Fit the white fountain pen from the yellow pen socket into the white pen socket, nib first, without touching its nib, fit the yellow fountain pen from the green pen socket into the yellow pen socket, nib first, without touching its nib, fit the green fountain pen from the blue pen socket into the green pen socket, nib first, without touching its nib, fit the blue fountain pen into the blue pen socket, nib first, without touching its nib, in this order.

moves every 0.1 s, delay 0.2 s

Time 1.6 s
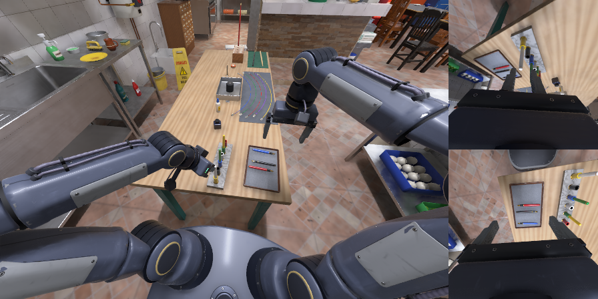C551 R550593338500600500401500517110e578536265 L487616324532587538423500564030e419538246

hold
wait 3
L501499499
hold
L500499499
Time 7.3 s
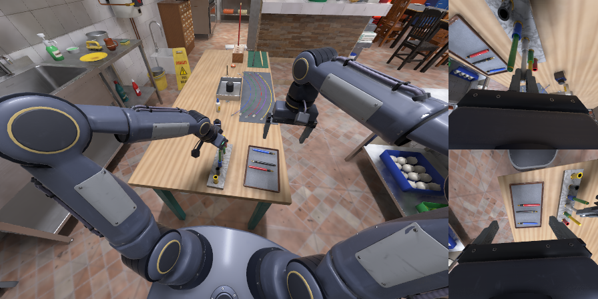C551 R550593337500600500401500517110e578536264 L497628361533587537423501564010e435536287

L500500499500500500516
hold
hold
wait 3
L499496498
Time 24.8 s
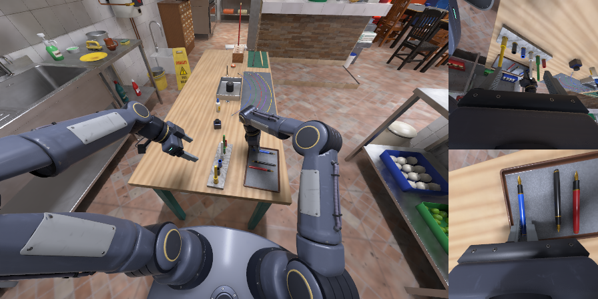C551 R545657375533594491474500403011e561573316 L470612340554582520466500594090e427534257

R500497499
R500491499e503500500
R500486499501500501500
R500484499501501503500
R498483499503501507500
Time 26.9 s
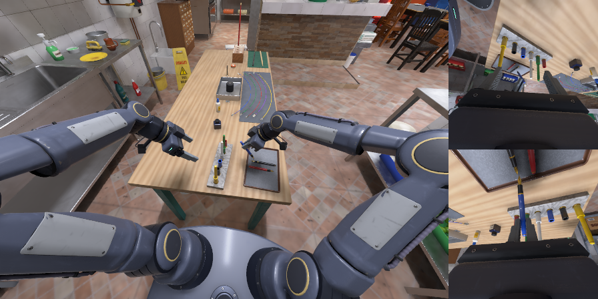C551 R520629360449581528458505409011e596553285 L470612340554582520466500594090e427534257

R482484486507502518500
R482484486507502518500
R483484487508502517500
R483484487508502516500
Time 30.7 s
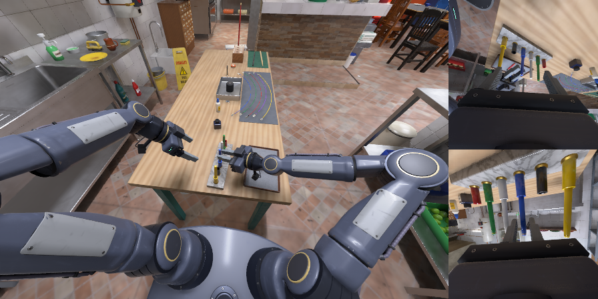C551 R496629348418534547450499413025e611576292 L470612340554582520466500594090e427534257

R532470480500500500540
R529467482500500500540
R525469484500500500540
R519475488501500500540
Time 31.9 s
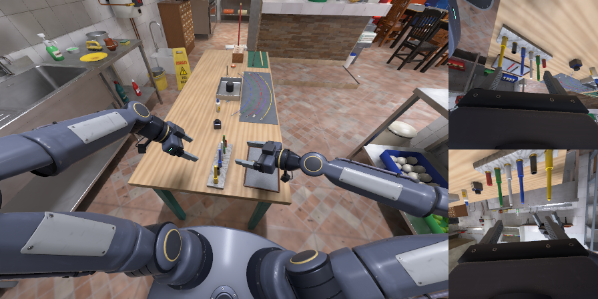C551 R516610337418534547450500413089e624571263 L470612340554582520466500594090e427534257

hold
hold
R499499499
hold
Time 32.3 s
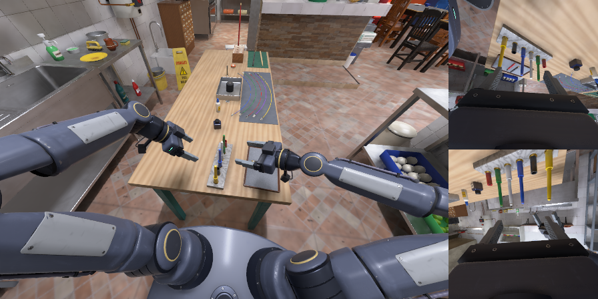C551 R516610337418534547450500413089e625572263 L470612340554582520466500594090e427534257

hold
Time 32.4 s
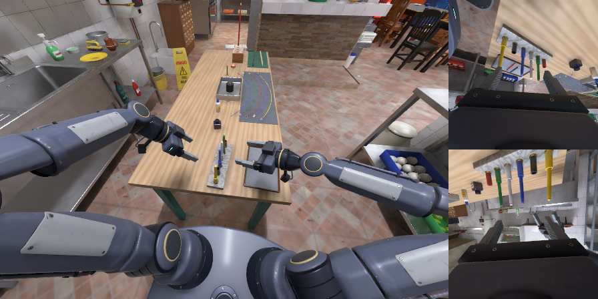C551 R516610337418534547450500413089e624571263 L470612340554582520466500594090e427534257

hold
hold
hold
hold
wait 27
done
